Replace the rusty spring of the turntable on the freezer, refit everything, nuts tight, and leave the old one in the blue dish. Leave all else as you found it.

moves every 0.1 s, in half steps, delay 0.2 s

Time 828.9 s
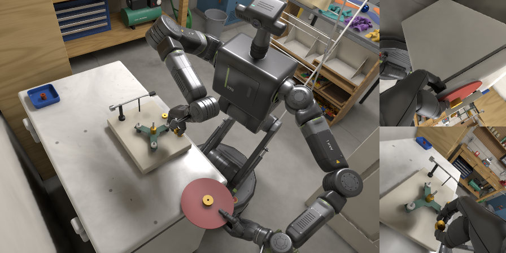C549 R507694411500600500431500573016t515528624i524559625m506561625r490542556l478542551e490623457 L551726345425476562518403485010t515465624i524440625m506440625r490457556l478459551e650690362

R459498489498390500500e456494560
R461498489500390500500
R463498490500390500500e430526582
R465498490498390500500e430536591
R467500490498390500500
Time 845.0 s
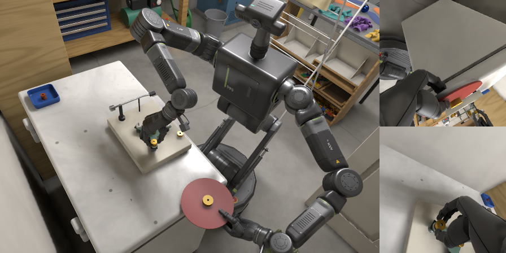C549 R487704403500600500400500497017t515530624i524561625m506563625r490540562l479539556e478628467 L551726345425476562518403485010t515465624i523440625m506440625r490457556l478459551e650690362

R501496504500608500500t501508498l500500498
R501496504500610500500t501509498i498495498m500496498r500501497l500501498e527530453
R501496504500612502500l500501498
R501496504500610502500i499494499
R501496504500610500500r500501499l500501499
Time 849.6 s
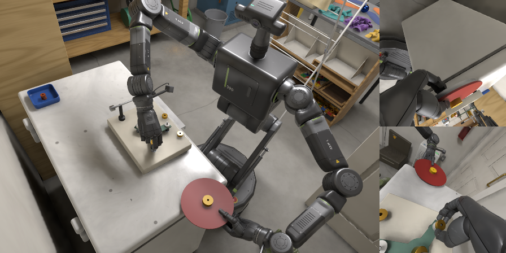C549 R487703403500600501544501410018t516529625i524561625m505562625r490543556l478542551e469624494 L551726345425476562518403485010t515465624i524441625m506440625r490457556l478459551e650690362

R499500504500398498500t499498500i500503500m500503500
R500500502500390498500
R502500502500390498500i500502500m500502500r500500501
R503498505500388500500i500502500r500499502l500499501 Li494531483
R503498505500390500500i500502500r500499504l500499503
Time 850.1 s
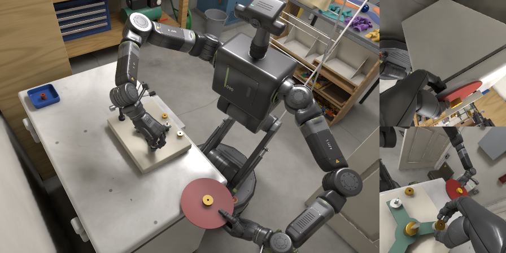C549 R487703403500600501593501464024t515526625i524565625m505566625r490543556l478542551e464639483 L551726345425476562518403485010t515465624i524441625m506440625r490457556l478459551e650690362

R501498504500390500500m501501500r500499503l500499503
R501500504500388500500i499501500r500499506l501499506e557508412
R501500504502388502500l500500504
R502498502502388502500r500499505l500500503
R500498502500390502500r500500502l500500502e545486457
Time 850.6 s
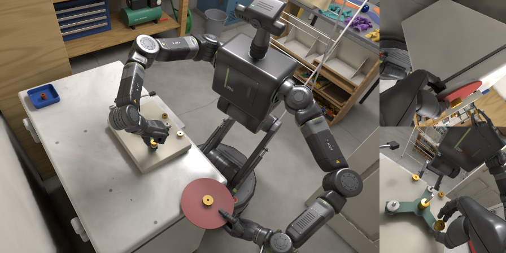C549 R487703403501600500581499559026t515526624i524567625m506567625r490541561l478540555e474646461 L551726345425476562518403485010t515465624i523440625m506440625r490457556l478459551e650690362

R499498504500390502500r500500502e537470474
R499496504500388502500
R501498504502390500500
R499496504500390500500l501499501
R499498504500390500500e495464523
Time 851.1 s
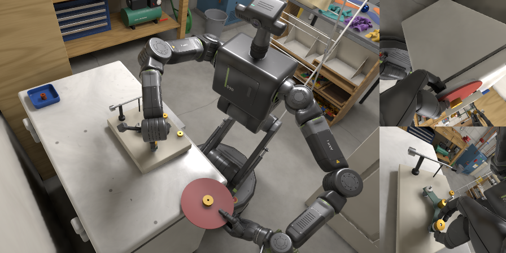C549 R487703403500600500485500599026t515526624i523567625m506568625r490540566l478540559e484640453 L551726345425476562519403485010t515465624i523440625m506440625r490457556l478459551e650690362

R499498504500390500500
R501498504500390500500
R502498502500390500500
R502496502498390500500e467474562
R499498504500390498500
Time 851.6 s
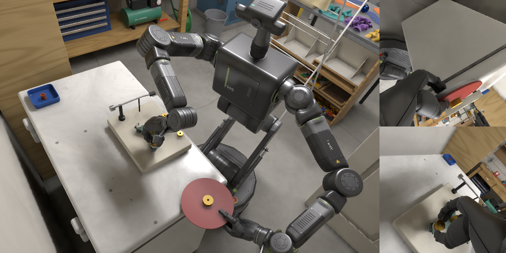C549 R487703403500600501409500542026t515526624i523567625m506568625r490540566l479539560e479631463 L551726345425476562518403485010t515465624i523440625m506440625r490457556l478459551e650690362

R499498504500392498500
R499498504500392500500
R501498504498390500500e452518592
R501498504500390498500
R499496504500392498500
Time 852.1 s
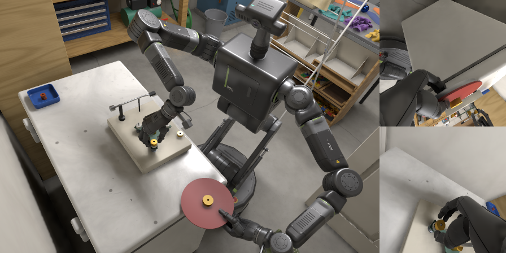C549 R487703403500600501415500447026t515526624i523567625m506568625r490540566l479539560e468631484 L551726345425476562518403485010t515465624i523440625m506440625r490457556l478459551e650690362

R500498502498404498500e477520566
R498498502498414498500
R498496502498430500500
R498498502498460500500
R500498502498486500500
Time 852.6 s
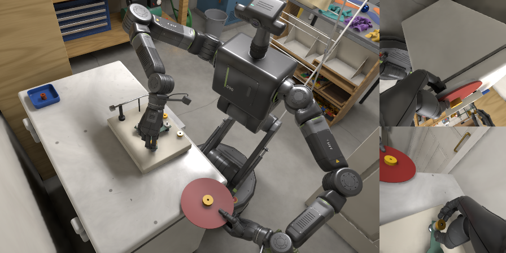C549 R487703403500600501480501402026t515526624i523567625m506568625r490540566l479539560e462636498 L551726345425476562518403485010t515465624i523440625m506440625r490457556l478459551e650690362

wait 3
R499498504
hold
R499500506
hold
hold
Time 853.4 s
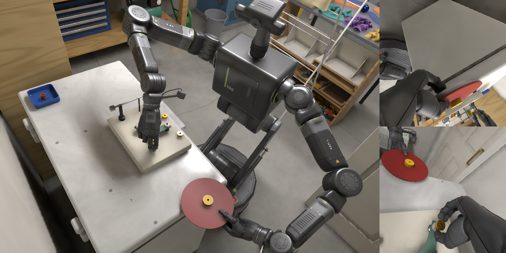C549 R487703403500600500498500400026t515526624i523567625m506568625r490540566l479539560e461638500 L551726345425476562518403485010t515465624i523440625m506440625r490457556l478459551e650690362

hold
hold
R500498502500508500500t500502500i500499500m500499500
R500498502500520500500t500505500i500495500m500495500e506486491
R501498504500542500500t500505500
R501498504500566500500t500505500i500495500m500495500 Lt506455472
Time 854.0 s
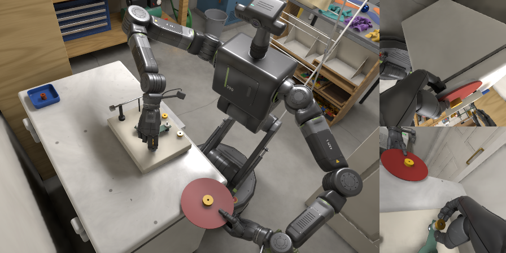C549 R487704403500600500496500400026t515526624i523567625m506568625r490540566l479539560e461638500 L551726345425476562518403485010t515465624i523440625m506440625r490457556l478459551e650690362

R501498504500586500500t500501500i500499500m500499500
R500498502500600500500t501505498i499498499m500496498r500500499l500500499e533464426
R500498502500606502500t501509497i499496498m500494497r500500497l500500497
R499498504500610502500t501511497i499494498m499493497l501500497
R499498504500612502500m499494498r500500497e551484403
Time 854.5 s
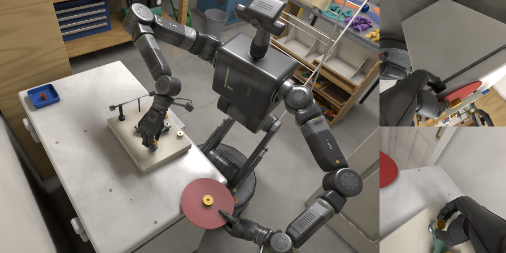C549 R487704403500600501432501426018t515530624i524563625m507564625r490540566l479539559e468629486 L551726345425476562518403485010t515465624i523440625m506440625r490457556l478459551e650690362

R499496504500612500500r500500497l501501497
R499496504500612500500
R499498504502610500500t502511497m500496499r500500497l500500498
R499498504502608502500r500500497l500500498e542520432
R499496504500610502500
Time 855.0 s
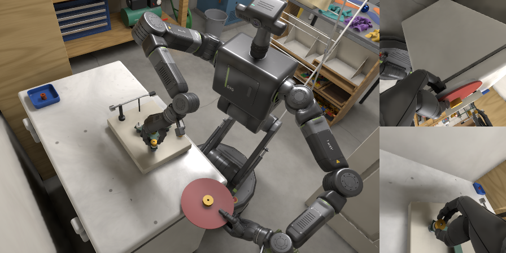C549 R487704403500600500401500517017t515531624i524563625m506562625r490540561l479540555e479629464 L551726345425476562518403485010t515465624i523440625m506440625r490457556l478459551e650690362

R499496506500612502500
R499498506500610500500r500501498l500501498
R499498506500610500500 Li495530483
R499496506500608500500
R499496506500610500500t501511497r499501499l500501499e496528491
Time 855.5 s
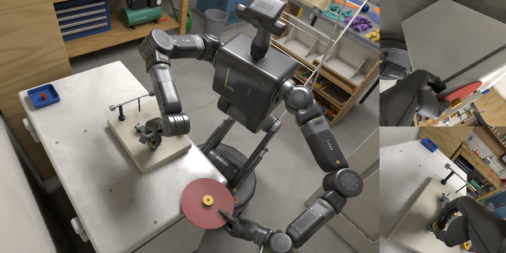C549 R487704403500600501460500592017t515531624i524563625m506562625r491541558l479540552e485638453 L551726345425476562518403485010t515465624i523440625m506440625r490457556l478459551e650690362

R499496506500610502500
R499496506500610502500
R501498506498610500500r500502499
R501498506498610500500
R501496506498612500500e451488563
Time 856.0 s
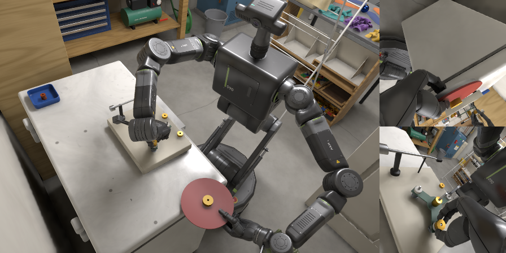C549 R487704403500600501546499589017t514530624i524562625m506562625r490542556l478541551e482642454 L551726345425476562518403485010t515465624i523440625m506440625r490457556l478459551e650690362

R501496504500612502500
R501496504500612502500
R501496504498612502500
R501496506496612501500
R501496506496610501500
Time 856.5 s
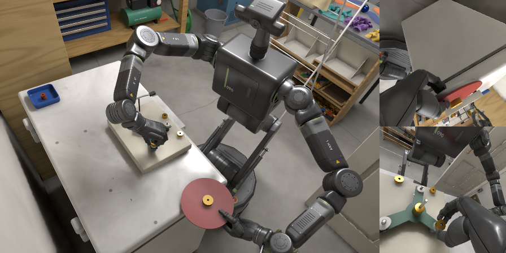C549 R487704403499600502600501501017t514530624i524562625m506562625r490543556l478541551e468638476 L551726345425476562518403485010t515465624i523440625m506440625r490457556l478459551e650690362

R499496506498608502500t504511497e484472587
R501496504498608502500
R502496502496606501500
R501496504496574501500
R501496504496534501500
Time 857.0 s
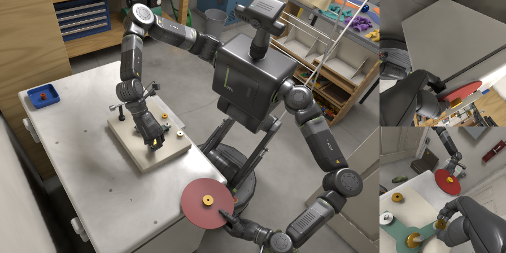C549 R487704403500600502564502423016t514531624i524563625m506563625r490543556l478541551e466630492 L551726345425476562518403485010t515465624i523440625m506440625r490457556l478459551e650690362

hold
R501496504
hold
hold
hold
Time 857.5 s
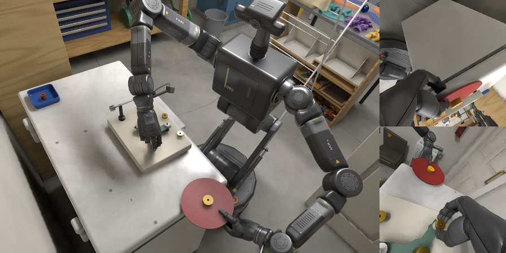C549 R487704403500600500535500406016t515531624i524563625m506563625r490543556l478541551e472619494 L551726345425476562518403485010t515465624i523440625m506440625r490457556l478459551e650690362

R503494503
hold
hold
R503494503500500500500
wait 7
Rt503510497i498494498m501495497
hold
hold
R503496503500492500500t503509498i499495499m500496499
R503496503500480500500t501504499i500498499m500498499
R503496505500456500500t499500500i500501500m500501500
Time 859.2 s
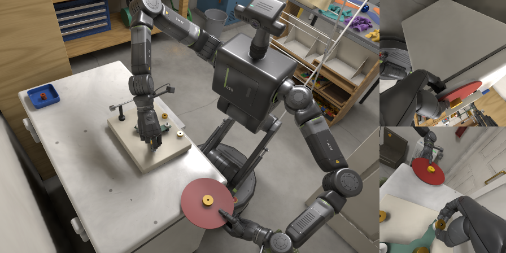C549 R487704403500600501536501407017t515531624i523563625m506563625r490543556l478541551e472619494 L551726345425476562518403485010t515465624i523440625m506440625r490457556l478459551e650690362

R503496505500434498500t500499500i500502500
R499496504500412498500t500499500i500503501m500502500
R498498502498396500500t500499499i500503500m500502500
R500498502498390500500t500499500m500502500
R502498502500390498500t500499500
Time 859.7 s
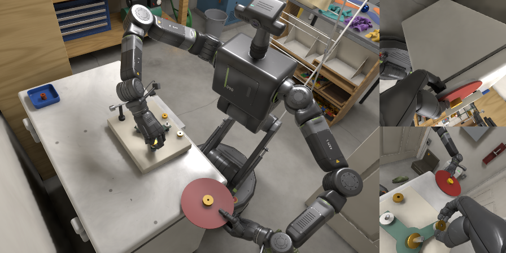C549 R487703403499600501585501447022t515528624i523565625m506565625r490543556l478541551e464637488 L551726345425476562518403485010t515465624i523440625m506440625r490457556l478459551e650690362

R502498502500388498500m500501500
R502500502500390500500e546520398
R501500504500388500500
R501498504502388502500
R499498504502388502500
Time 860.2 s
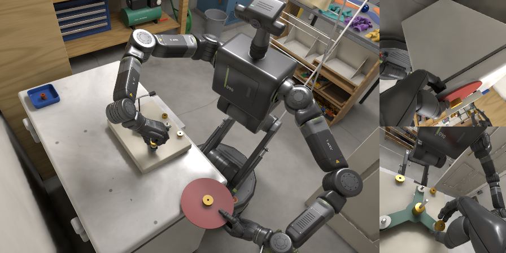C549 R487704403501600500591500541025t515526624i523566625m506567625r490543556l478541551e472645465 L551726345425476562518403485010t515465624i523440625m506440625r490457556l478459551e650690362

R500498502500390502500
R500498502500390502500t499501499e545484455
R499498504500390502500r500499502l500499501e539466474
R501496504500388502500i500501500m500501500r500498506l500498505
R501496504500390500500t500499500
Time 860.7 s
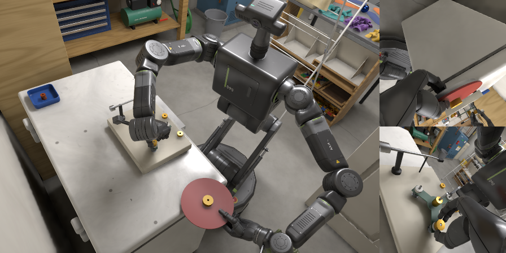C549 R487704403501600500525500597024t515527624i523566625m506567625r490543556l478541551e481645454 L551726345425476562518403485010t515465624i523440625m506440625r490457556l478459551e650690362

R499496504500388500500r500499504
R497498503500390500500r500498503l501500502
R500498502500390500500r500499503e489464532
R502498502500390500500r500499503l500500502
R501498504500392500500l500500502
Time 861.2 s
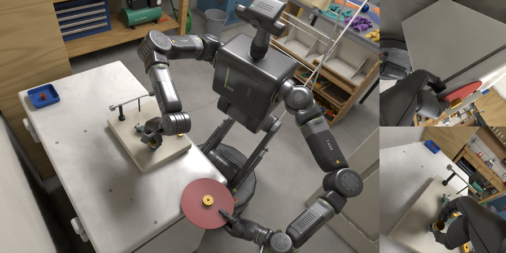C549 R487704403500600500425500566026t515526624i523567625m506568625r490540563l479539556e482634457 L551726345425476562518403485010t515465624i523440625m506440625r490457556l478459551e650690362

R501498504500392500500r500500502
R499496504500390500500l500500502
R499498504500390498500
R499498504498392498500l501500501e456502586
R502498502498392500500
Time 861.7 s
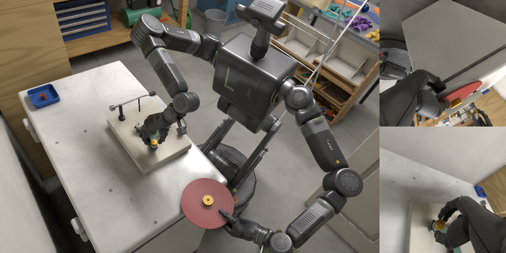C549 R487704403500600501401500483026t515526624i523567625m506568625r490540566l478539559e475630470 L551726345425476562518403485010t515465624i523440625m506440625r490457556l478459551e650690362

R502496502498390500500
R499498504500392498500
R497498503500404498500e477520566
R497498503498414498500
R498496502498430500500
